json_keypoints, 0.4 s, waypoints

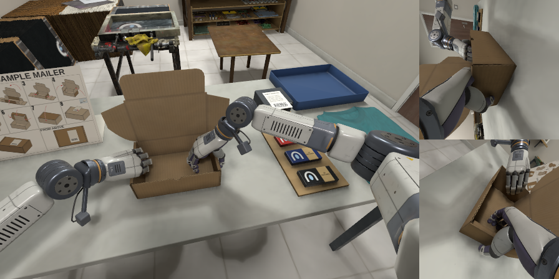R 512 -95 20, 0 -7 -100, 6 100 -7, 61, tips 15 10 124, 20 85 125, 4 86 125, -13 80 122, -27 81 109. L 548 122 34, 69 -13 -71, 9 99 -10, 11, tips 13 -36 122, 21 -63 125, 4 -62 124, -13 -60 121, -27 -62 110. Base. Head -12 46. Camera 122 -16 553, 68 -14 -72, -21 -98 0
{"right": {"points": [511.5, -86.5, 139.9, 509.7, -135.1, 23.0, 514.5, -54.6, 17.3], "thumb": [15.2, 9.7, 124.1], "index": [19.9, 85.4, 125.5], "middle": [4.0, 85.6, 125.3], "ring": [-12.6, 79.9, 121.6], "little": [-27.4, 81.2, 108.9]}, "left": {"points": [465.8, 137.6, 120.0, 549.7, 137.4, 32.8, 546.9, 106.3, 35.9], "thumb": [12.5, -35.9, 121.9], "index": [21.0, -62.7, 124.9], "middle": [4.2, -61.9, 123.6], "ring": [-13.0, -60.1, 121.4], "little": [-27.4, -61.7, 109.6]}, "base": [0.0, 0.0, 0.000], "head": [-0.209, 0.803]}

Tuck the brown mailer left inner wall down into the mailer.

{"right": {"points": [513.8, -85.6, 131.3, 511.3, -135.8, 15.3, 515.6, -56.6, 8.2], "thumb": [15.4, 10.1, 124.2], "index": [20.9, 83.4, 125.8], "middle": [4.2, 86.4, 125.6], "ring": [-12.6, 79.7, 121.6], "little": [-27.6, 81.2, 108.8]}, "left": {"points": [466.3, 118.9, 98.3, 549.5, 131.5, 12.1, 549.6, 111.3, 11.6], "thumb": [20.2, -68.3, 105.4], "index": [20.1, -42.1, 116.9], "middle": [4.6, -54.8, 120.8], "ring": [-12.2, -54.5, 119.5], "little": [-27.2, -62.2, 109.6]}, "base": [0.0, -0.1, 0.000]}
